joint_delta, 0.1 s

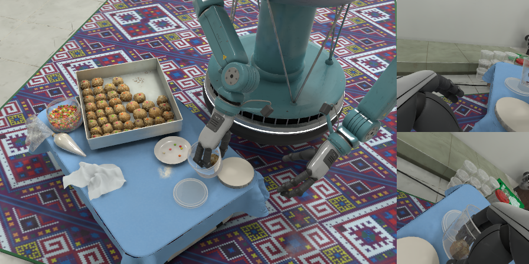R joints 20 -1 -37 73 -41 -59 85, 448 -93 67, -5 5 -100, 86 -50 -7, 31, tips 15 24 124, 21 69 125, 4 70 125. L joints 32 19 -65 43 27 28 61, 420 87 39, 3 -75 -66, -100 -4 0, 92, tips 15 7 124, 21 -100 125, 4 -100 125. Torso joints 23. Camera 1102 39 851, -67 -18 -72, -28 96 2

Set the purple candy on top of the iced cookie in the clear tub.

R534497495487549444546485t500507498i500497499m500497499 L499501501503500498499499t500500500i500500500m500500500
